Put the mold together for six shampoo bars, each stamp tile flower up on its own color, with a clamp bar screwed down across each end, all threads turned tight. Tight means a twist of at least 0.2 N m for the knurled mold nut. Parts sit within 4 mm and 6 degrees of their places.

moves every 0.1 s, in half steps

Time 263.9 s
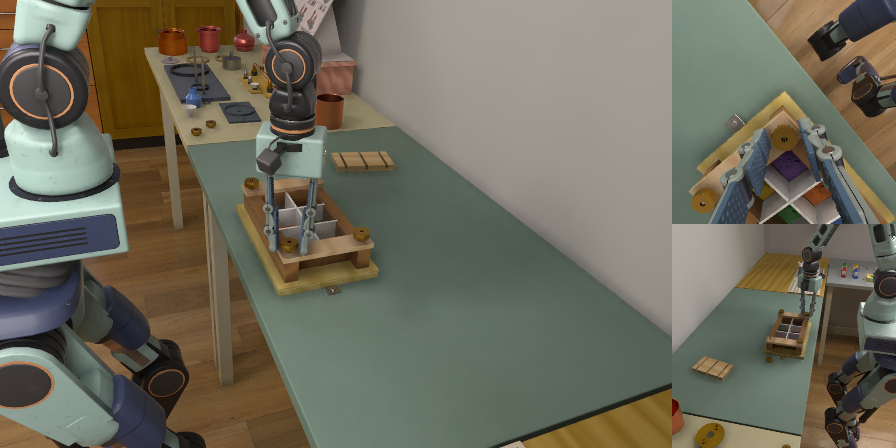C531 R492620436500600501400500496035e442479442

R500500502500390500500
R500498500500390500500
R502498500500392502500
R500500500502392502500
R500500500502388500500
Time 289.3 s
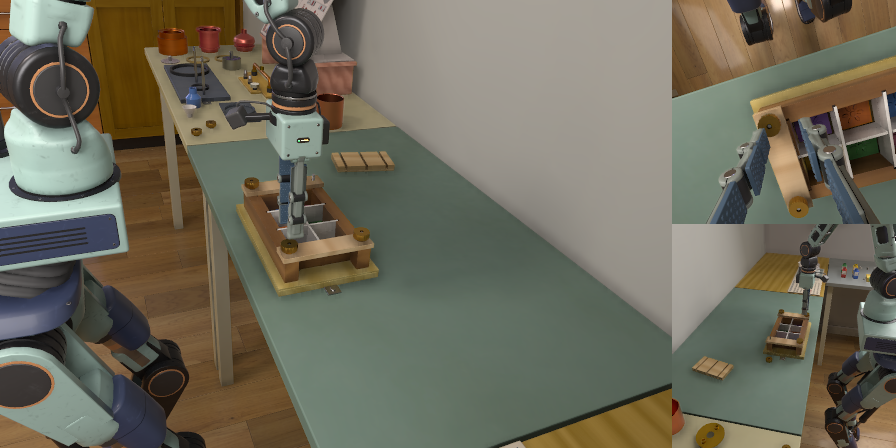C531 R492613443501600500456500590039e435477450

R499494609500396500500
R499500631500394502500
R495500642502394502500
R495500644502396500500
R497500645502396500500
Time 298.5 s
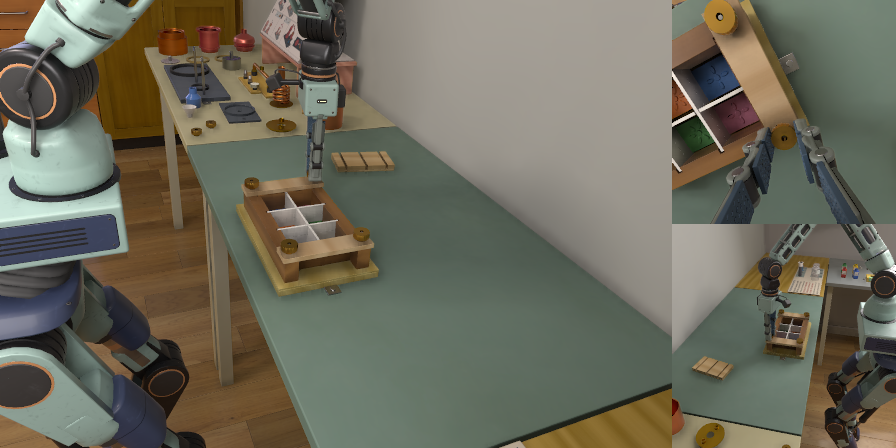C531 R499620502500600501491499600026e469495440

R498504500498610500500
R498504498498610500500
R498504498500610500500
R498504498500612500500
R498504498498610502500
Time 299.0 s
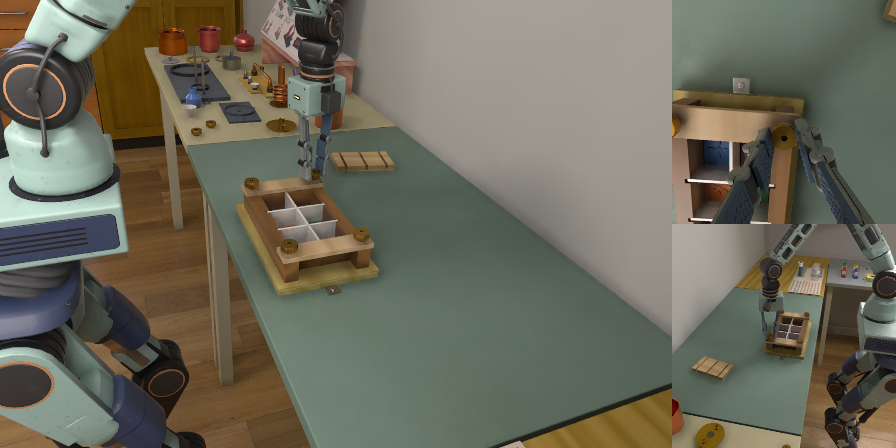C531 R499620502501600501581499559026e462491448

R498504498498612502500
R498504498498612500500
R498504496498610500500
R498504496498610502500
R498504496498612500500
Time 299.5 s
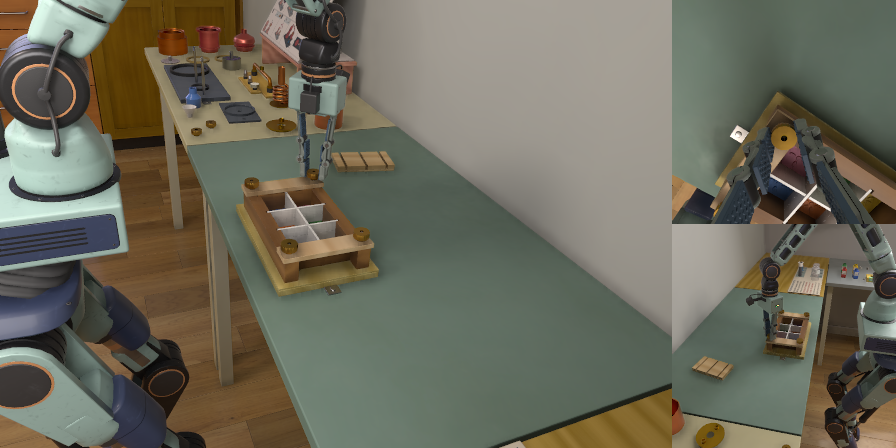C531 R499620503500600500595500469026e456489456

R498504496498610500500
R498504496500612500500
R498504496500614500500
R498504496498610500500e487500521
R498504496498610502500
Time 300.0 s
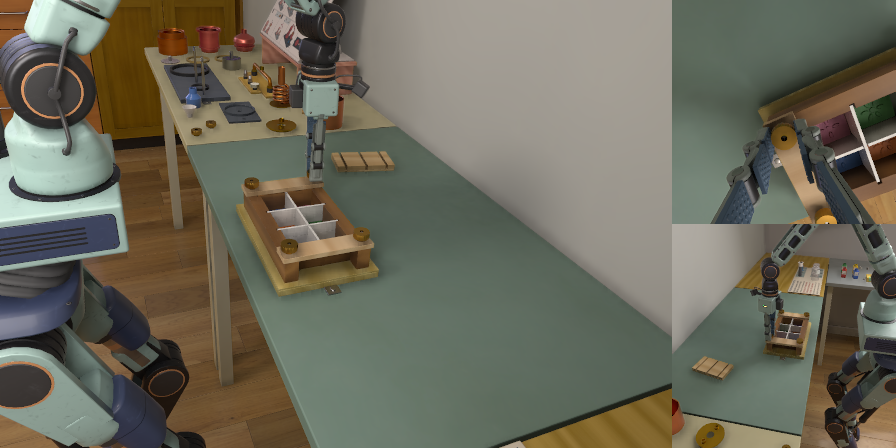C531 R499620503501600501523500403026e451488462

R498504496498612502500
R498504496498612500500
R498504496498612500500
R498504496498610500500
R498504496498610500500
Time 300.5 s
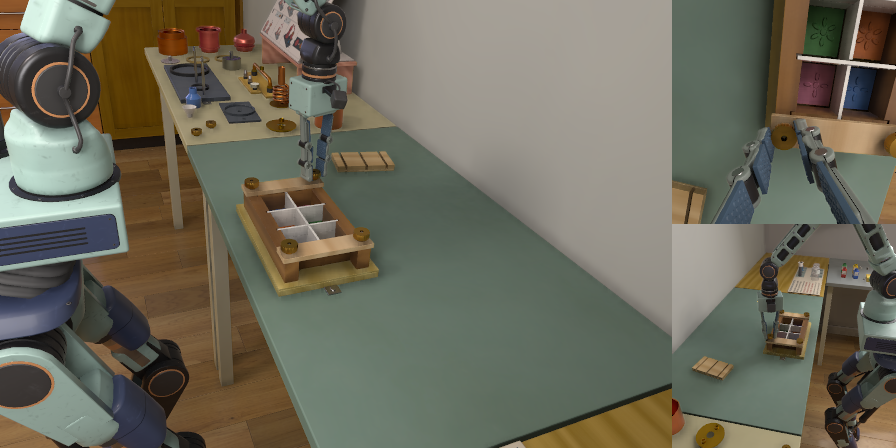C531 R499620502500600501427500431026e447488469

R498504496498612500500
R498504496498612500500
R498504496498612500500
R498504496498612500500
R498502496498610500500
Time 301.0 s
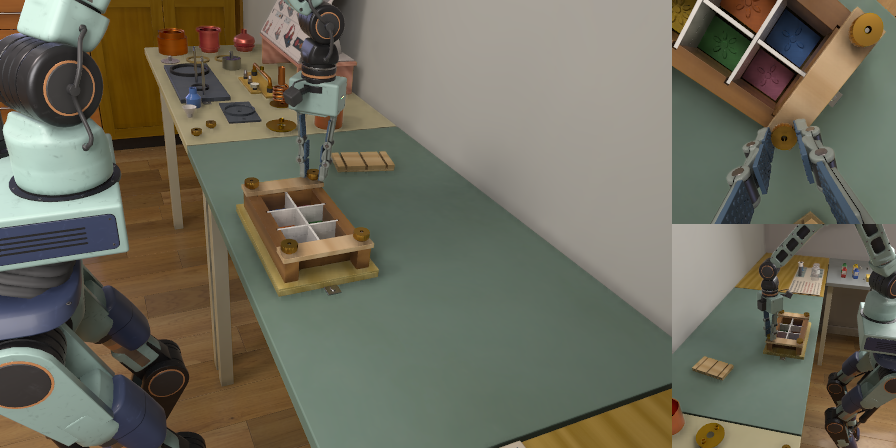C531 R499620503500600501407499538026e441489476

R499502494498606500500
R501502494498582500500
R501502494498550500500
R501502494498526500500
hold
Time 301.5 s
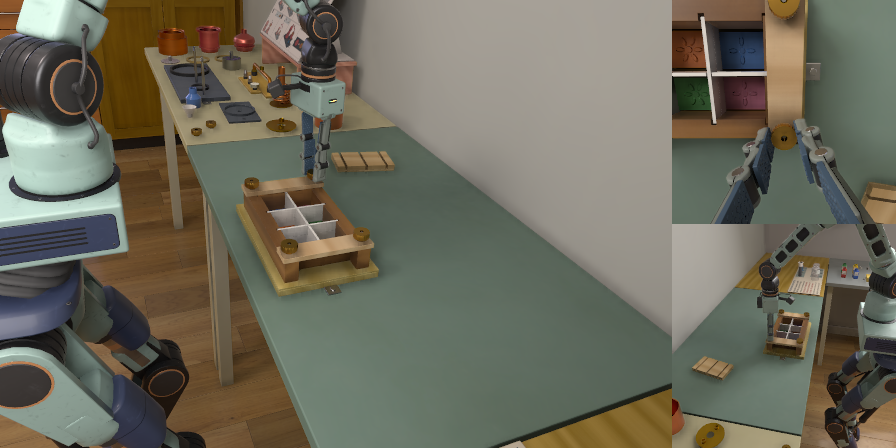C531 R499620503500600501439499580026e438491481

hold
R501502494498500500510
hold
R500502496
hold
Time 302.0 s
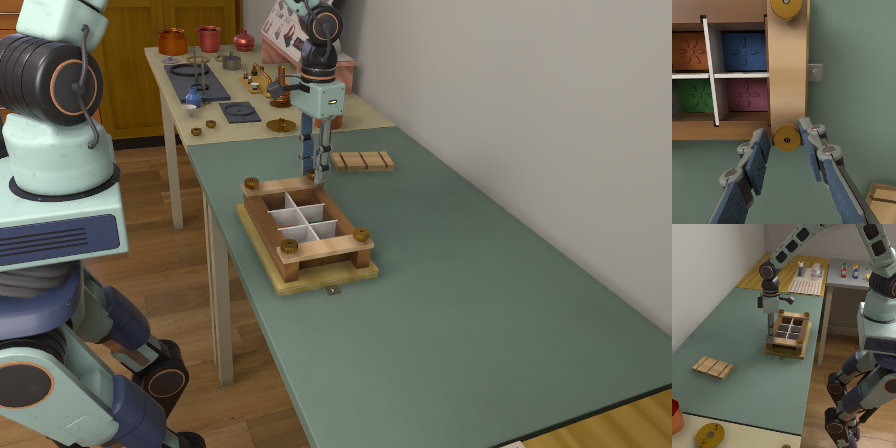C531 R499620502500600501440500580036e438491481

R500500500500496500500
R500500500500476500500
R500500500500452500500
R500500500500424502500
R500500500500402502500
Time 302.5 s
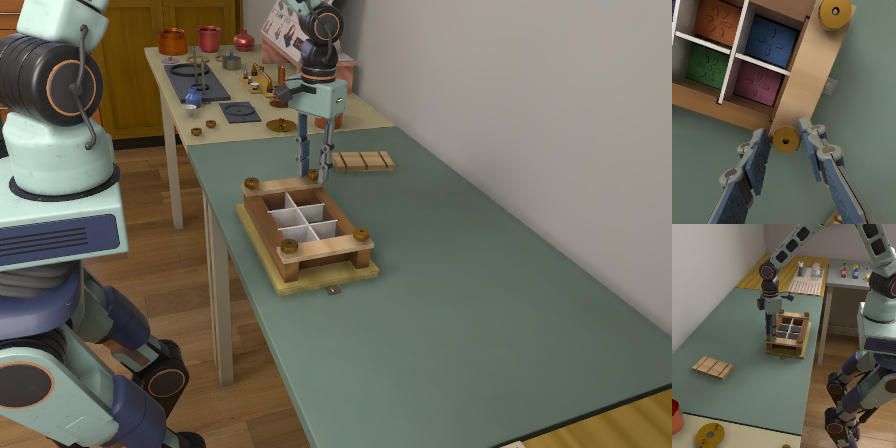C531 R499620502500600500411500546036e440490478

R500500500500392500500
R500500502500390500500
R500500502500392502500
R500500500502390502500
R500500500502390502500
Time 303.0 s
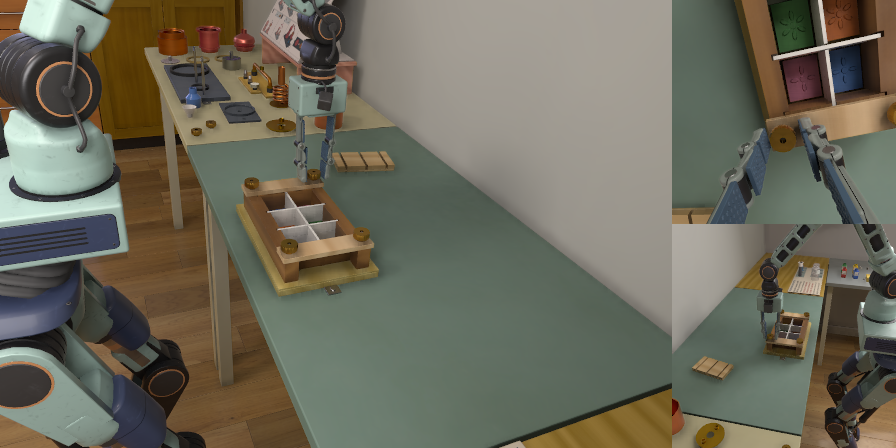C531 R499620502500600500415500447036e445488471

R500500500500390500500
R500500502500392500500
R498500500500390502500
R500500500500392502500
R500500500502392502500
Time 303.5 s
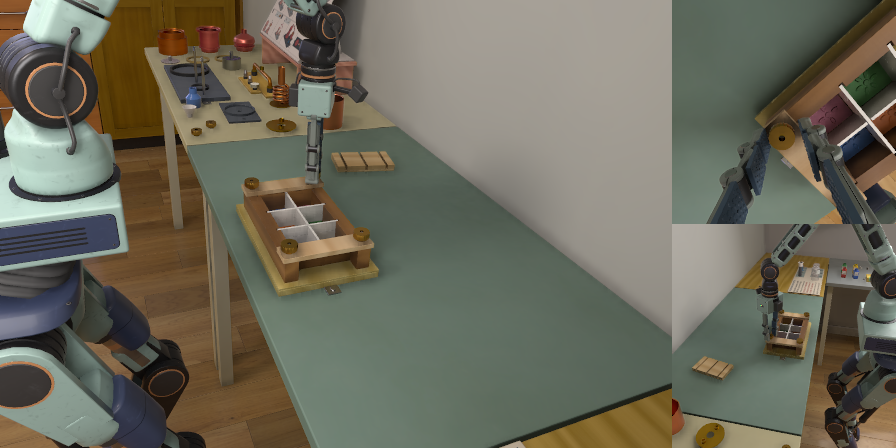C531 R499620502500600500502500400036e450488465

R500502500502390502500
R500502500500390500500
R500500502500390500500
R500500502500390500500
R500500500500390502500
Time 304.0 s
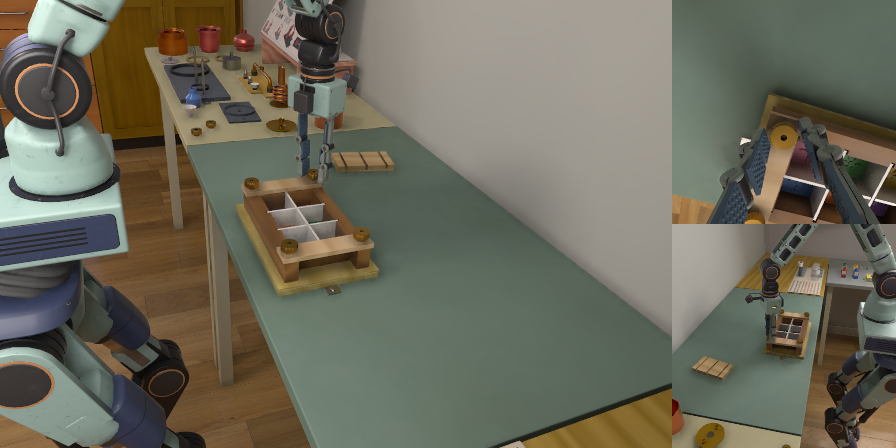C531 R499620502500600500587499451036e455488458

R498500500500390502500
R500500500502390500500e524508467
R500500500502392500500
R500500500500390500500
R500500502500390500500
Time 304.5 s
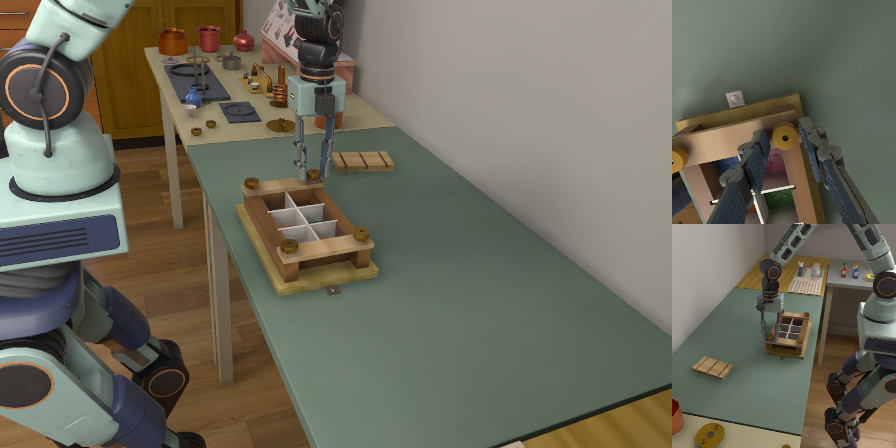C531 R499620502501600500586500551036e461490450

R500500502500390502500
R502500500500392502500
R500500500502392500500
R498500502502392500500
R500500500500392500500
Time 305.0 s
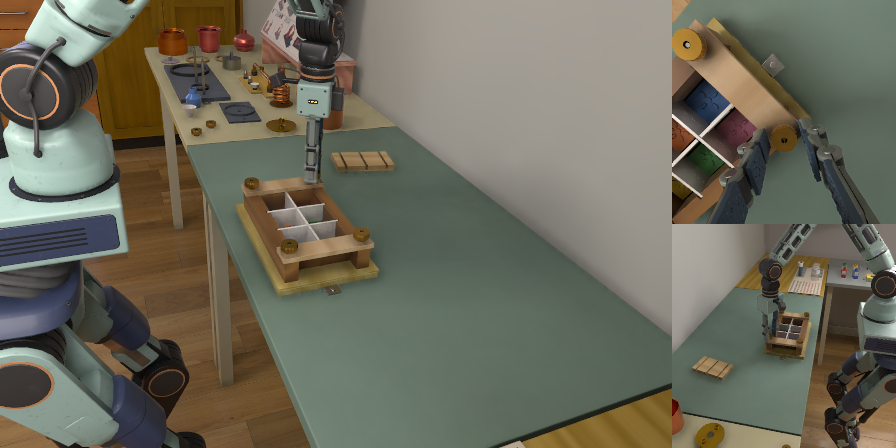C531 R498620502500600500500500600036e467494442

R502502500500390500500
R500502500500390500500
R498500502500392500500
R500500502500410500500
R500500500502432500500
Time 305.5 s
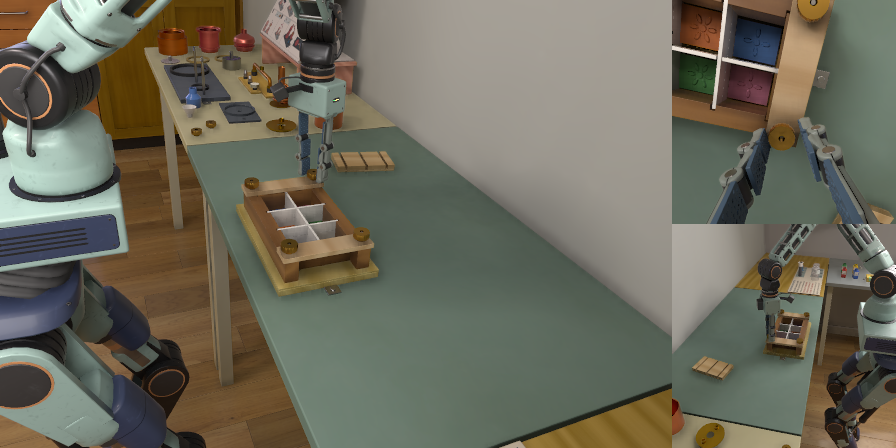C531 R499620502500600500419500559036e474500435

R500500500502462500500
R500500500500488500500
hold
hold
R500500500500502500464
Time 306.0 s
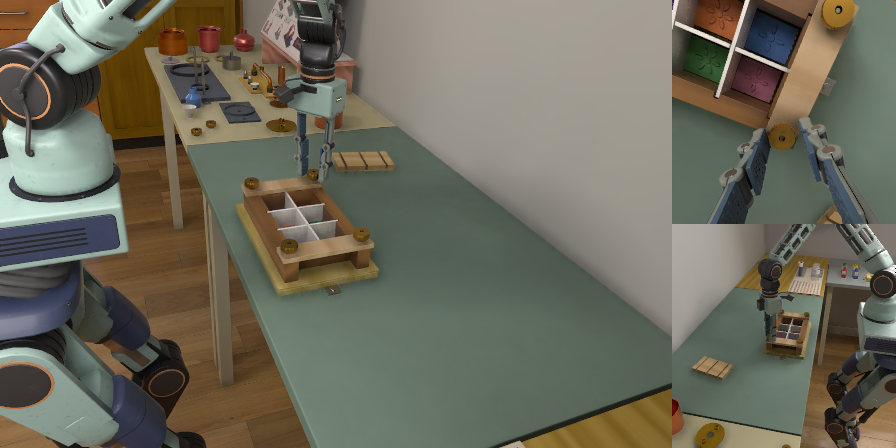C531 R499620502500600500414500550036e475501433

hold
R500500500
hold
hold
hold
R496500502500504502500
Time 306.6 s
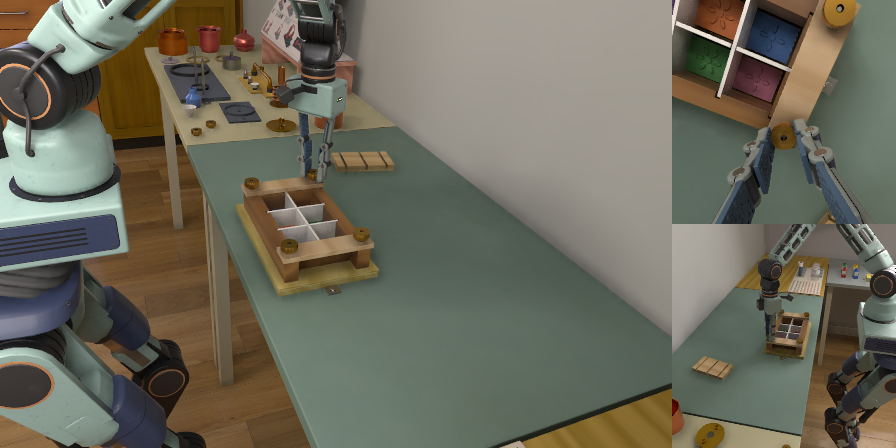C531 R499620502500600500414500551025e475501433

R496500502500522502500
R496500502500548500500
R496500502500576500500
R496500502500598500500
R496500502500610502500
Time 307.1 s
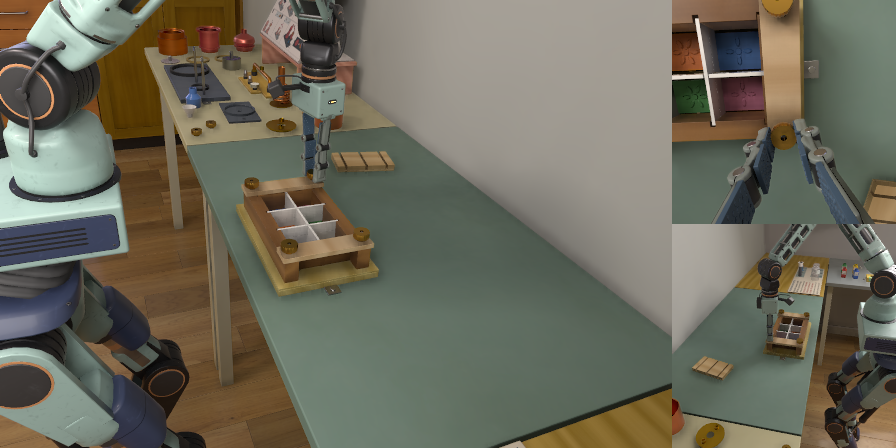C531 R499620502500600500451500587025e472497438

R496500502500614500500e479482526
R496500502500612500500
R496500502500610500500
R496500502500610500500
R496500502500612500500
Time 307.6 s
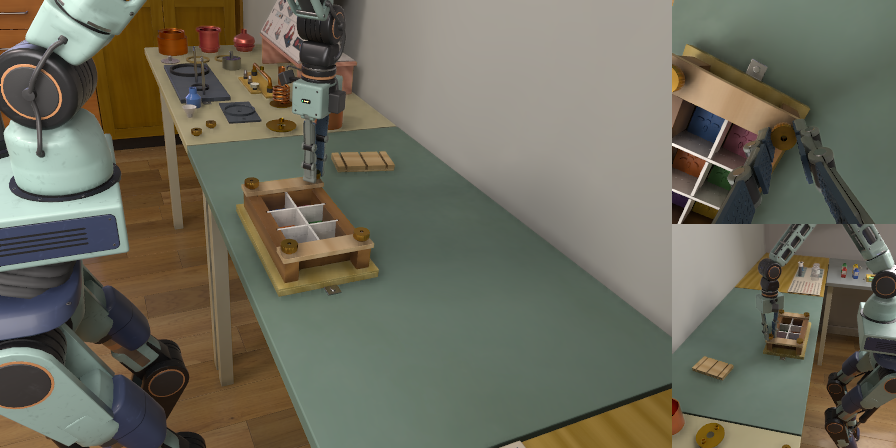C531 R499621502500600500551500586024e465493445

R496500502500612500500
R496500502500612500500
R498500502500614500500
R498500502500612500500
R498500502498612500500
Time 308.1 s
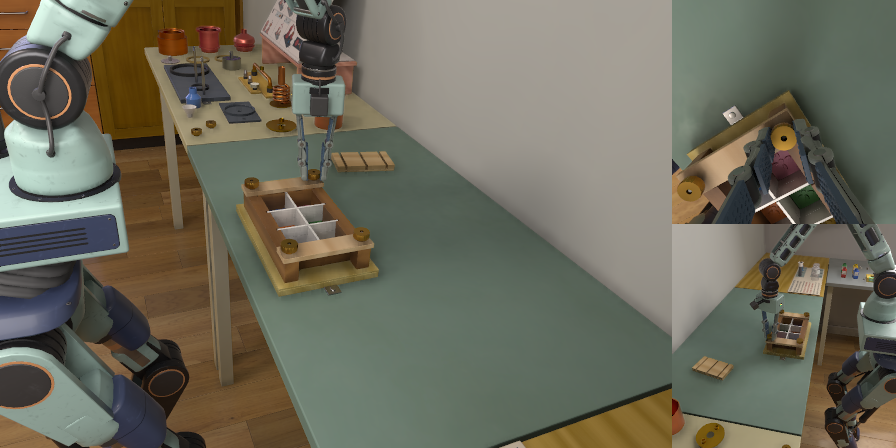C531 R499621502500600500600500510024e459490453

R498500500498612500500
R498500500500610500500
R498500500500610498500
R498500500498612498500
R498500500498610500500
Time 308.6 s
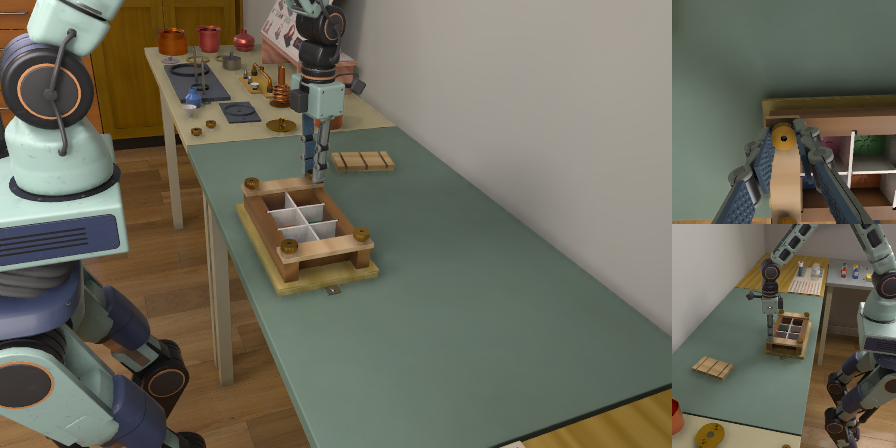C531 R499621502500600500558500419024e453488460

R498500500498608500500
R498500498498608500500
R498500498498610500500
R498500498498610500500
R498500498498608500500
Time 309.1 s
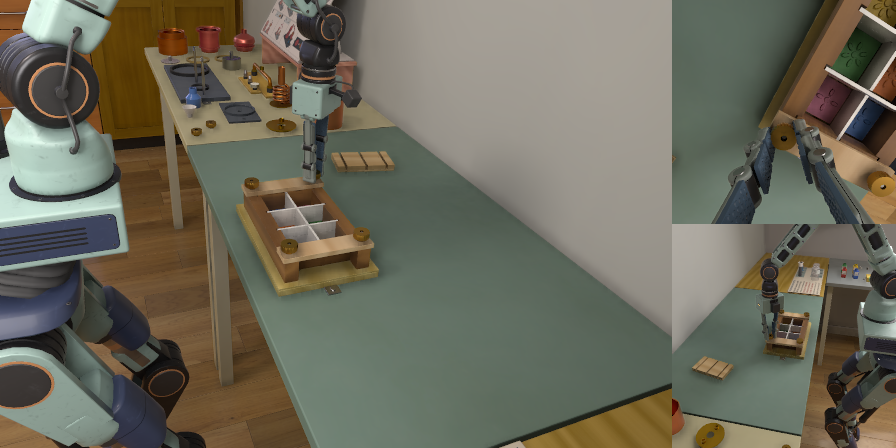C531 R499621503500600501450500413024e448488467

R498500498498608500500
R498500498498610500500
R498500498498610500500
R498500496498610500500
R498500496498610500500
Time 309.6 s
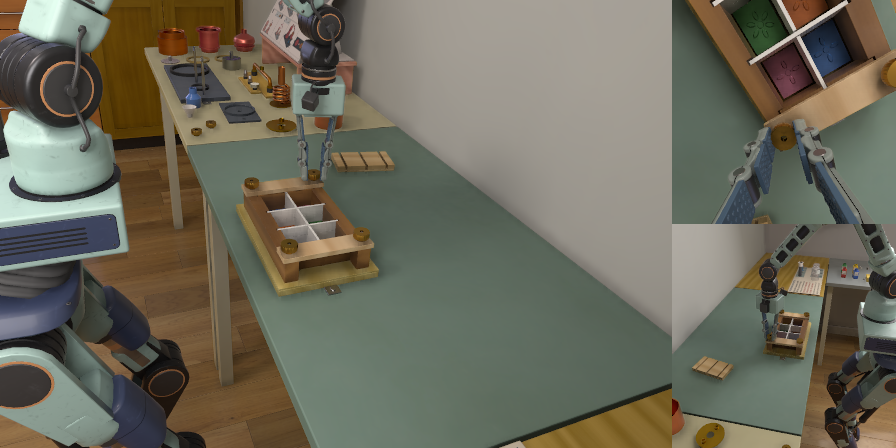C531 R499621503500600501400500498024e443489475

R498500496498610500500e483506522
R498500496498608500500
R498500496498592500500
R498500496498566500500
R498500496498536500500
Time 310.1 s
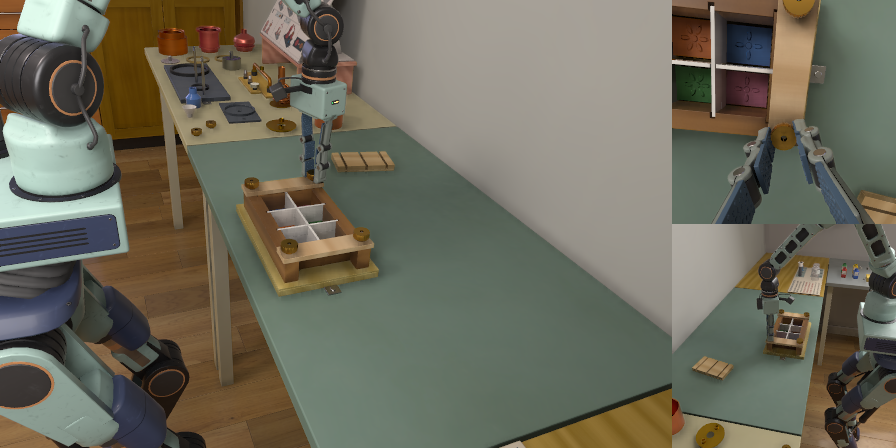C531 R499621503500600501431499573024e439491480

R498498496498512500500
hold
hold
R498498496498500500512
hold
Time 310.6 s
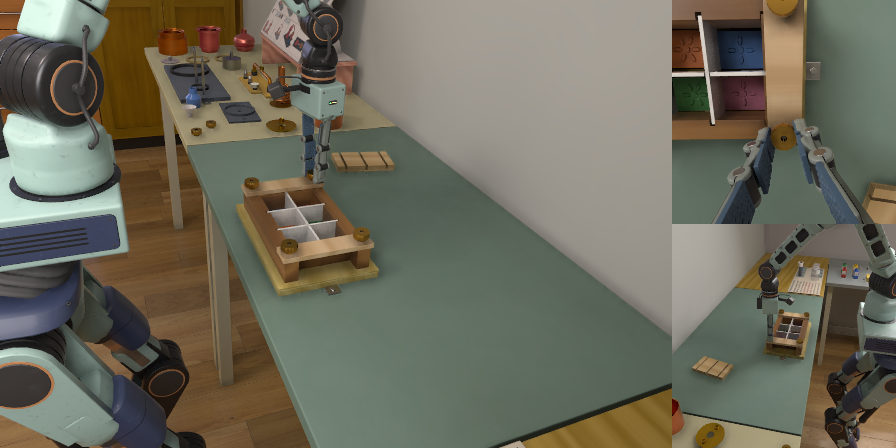C531 R499621503500600501440499580027e438491481

hold
hold
R500502500500486500500
R500502500500464500500
R500500500500438502500
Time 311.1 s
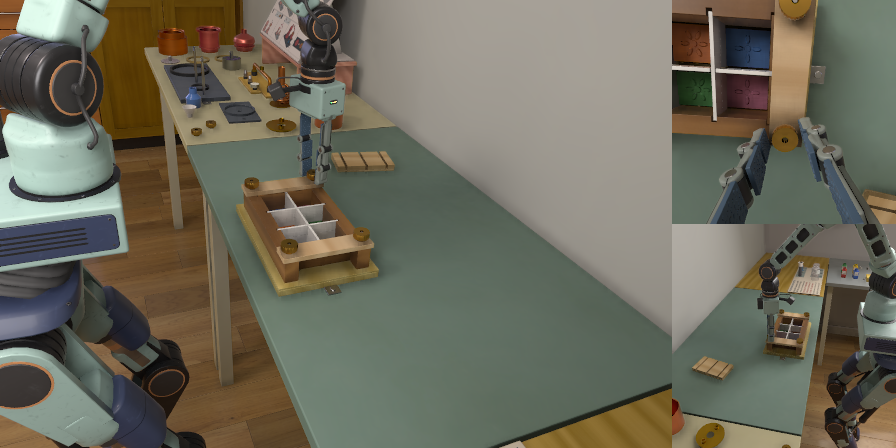C531 R499621502500600500430500572036e439491480

R500500500500410502500
R500500500500394500500
R500500500502392500500
R500500500502392502500
R500500500500390502500
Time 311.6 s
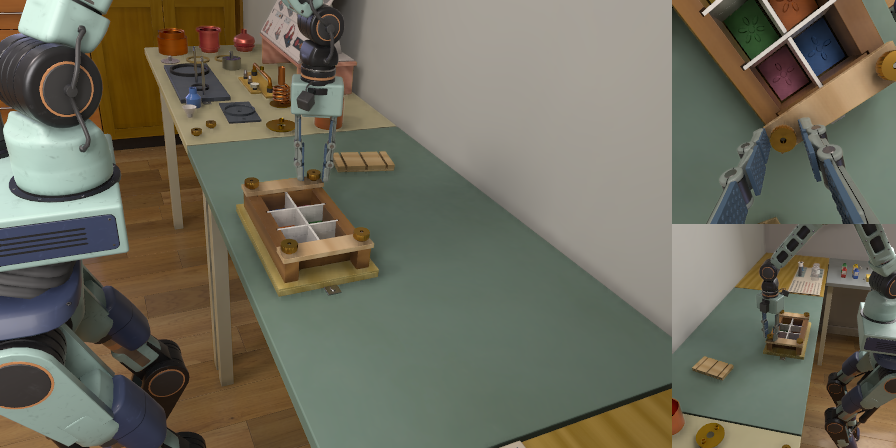C531 R499621502500600500400500496036e444489473

R500498502500390500500
R500500502500390500500
R500500500500390502500
R500500500500390502500
R500500500502390502500
